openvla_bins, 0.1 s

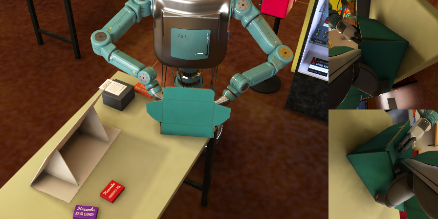R -1 52 1861, -16 96 22, 98 17 -6, 20, tips 14 30 123, 20 66 125, 4 64 124. L 223 69 1850, -5 100 8, 100 6 -6, 7, tips 13 -38 121, 21 -59 124, 3 -62 125. Base. Camera 1385, -1 -71 -71

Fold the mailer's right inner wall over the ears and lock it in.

128 128 128 128 128 128 0 128 129 128 128 128 128 128 127 128 128 128 128 128 128 128 0 128 128 128 127 129 128 128 128 128 128 128 128
